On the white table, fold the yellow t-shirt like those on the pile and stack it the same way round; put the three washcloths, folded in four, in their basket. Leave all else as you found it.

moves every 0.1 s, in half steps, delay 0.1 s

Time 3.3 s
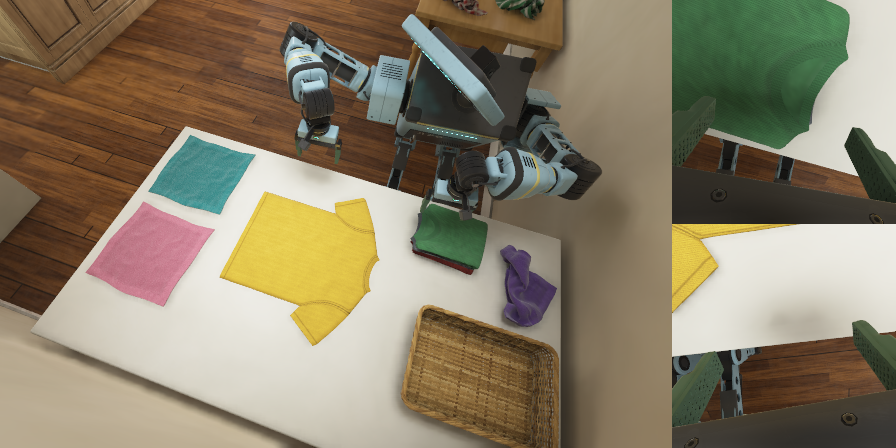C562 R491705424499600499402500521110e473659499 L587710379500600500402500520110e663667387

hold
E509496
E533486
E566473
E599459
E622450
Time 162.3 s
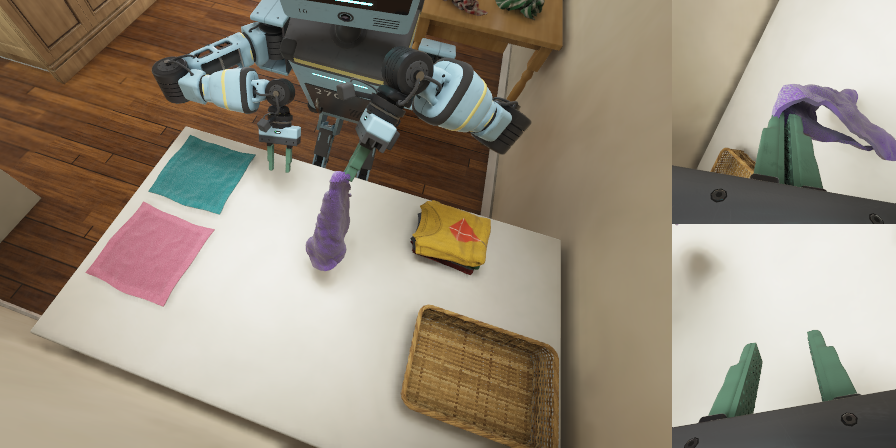C562 R464698404496580440401507515040e391659451 L508632351460575447497557582003e595631392

R540498483474492502500 L491512481505490491500
R540496485474494502500 L491510481502488489500
R540496485472494504500 L491510481502488489500
R540498485474492504500e534510472 L491510483503490491500
R538498486474492502500e532506475 L491510483503490491500
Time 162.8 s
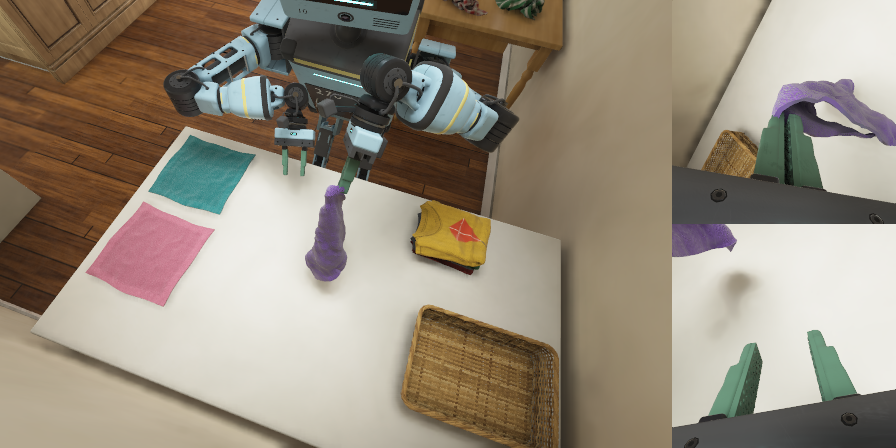C562 R476698400499560420400505505040e401664441 L506636345474580446493554584003e585628391

R537496488474494502500 L493510483505490491500
R537496490476494504500 L493510483505492491500e474490502
R535496488478494503500 L492508485503492493500
R533498489480494503500 L492508485501492494500
R531498489480494501500 L494510485503492491500
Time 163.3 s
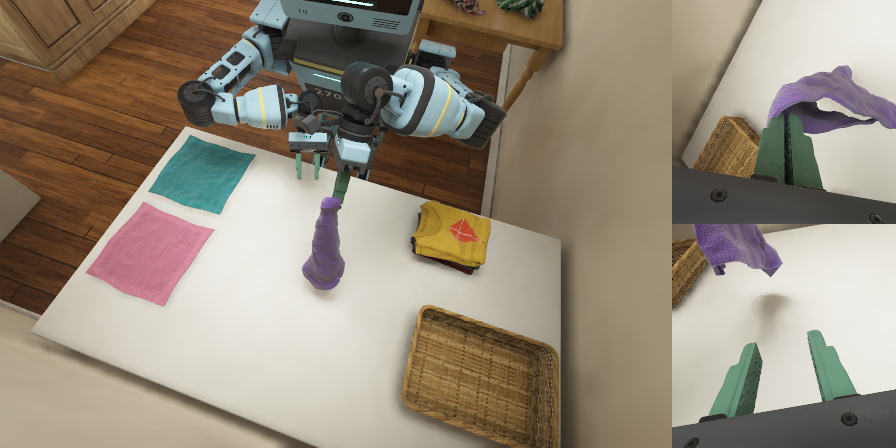C562 R485697396502542410400503499040e408666436 L504638341484583447491552585003e578626391

R529496491480496501500 L494506487503492493500
R527498492482496503500 L494506489501492494500
R525498492484496503500 L494506491501494494500
R515498495 L497504494
hold
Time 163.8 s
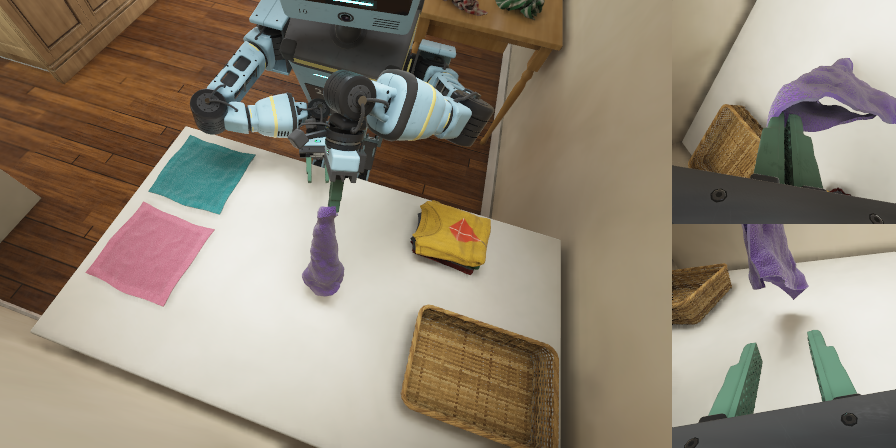C562 R493696394506526404400500494040e415669432 L502640338494585448488551585003e571625392

hold
hold
hold
hold
hold
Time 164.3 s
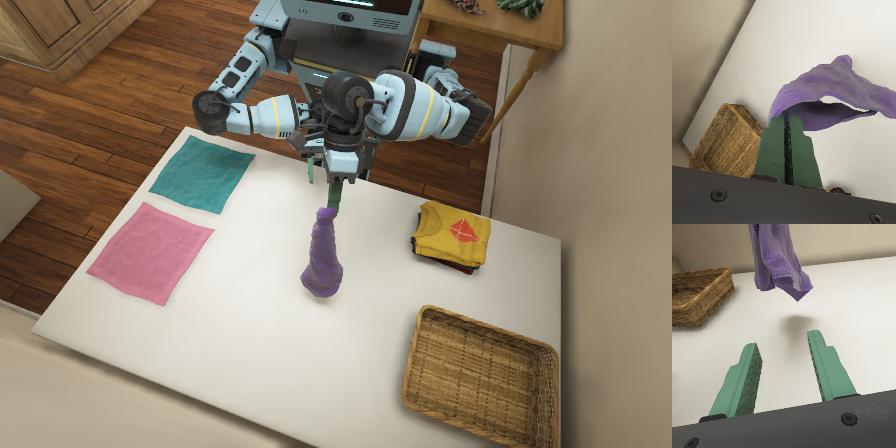C562 R494696394506525403400500494040e416669432 L502640338494585448488551585003e571625392

hold
hold
hold
hold
R507496493497504505500
R516492487494506511500e538488482
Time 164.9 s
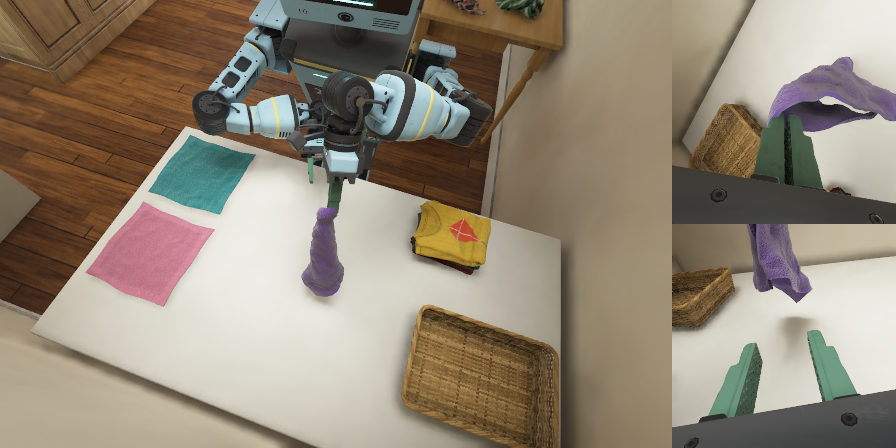C562 R493696394506525403400500494040e416669432 L502640338494585448488551585003e571625392

R522490484494508515500
R521490482494510515503
R519490479492512515500
R518490475493514517500
R516490473493514519500
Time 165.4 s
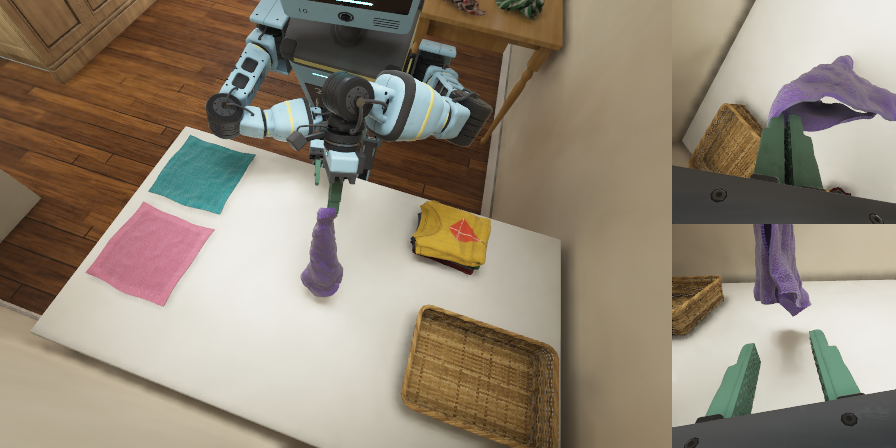C562 R498693389495519402401487502043e428667427 L502640338494585448488551585003e571625392

R514490471491512520500
R507492470491512520500
R503494471491514520500e541486491
R500494472492512515500e529484493
R497496470494508513500
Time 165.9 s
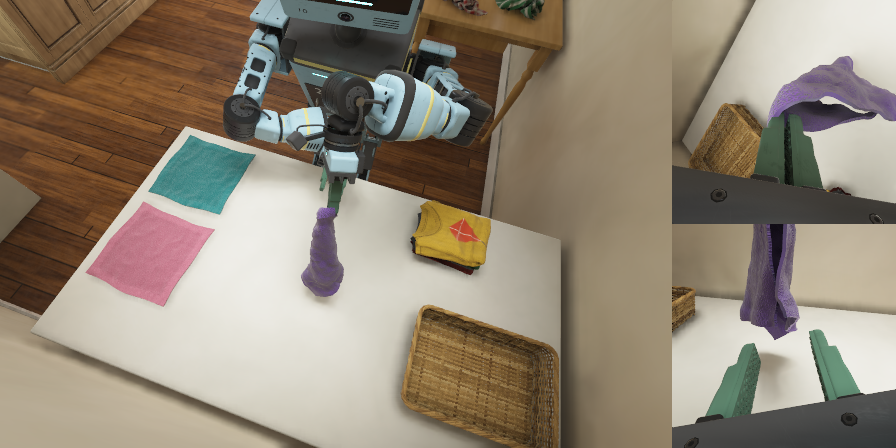C562 R501691381480509403406470517043e440664424 L502640338494585448488551585003e571625392

R493500469
R491500467
R491500467
R493502469500500500500
R493502471e496494501
